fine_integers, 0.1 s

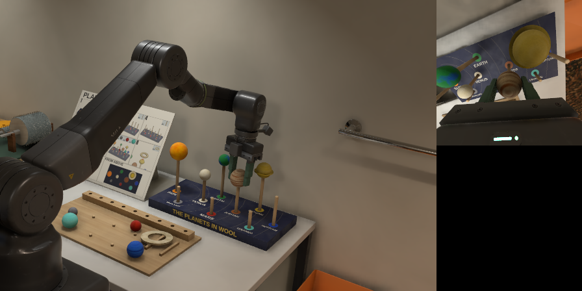R 760 -96 139, -8 2 -100, -27 -96 0, 51. Base. Camera -483 -713 731, 82 46 -34, 51 -86 7
75963,-9567,13940,-30975,4287,1363,5114,0,0,0

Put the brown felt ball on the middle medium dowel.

75930,-9566,12729,-30974,4286,1357,5021,7,0,0
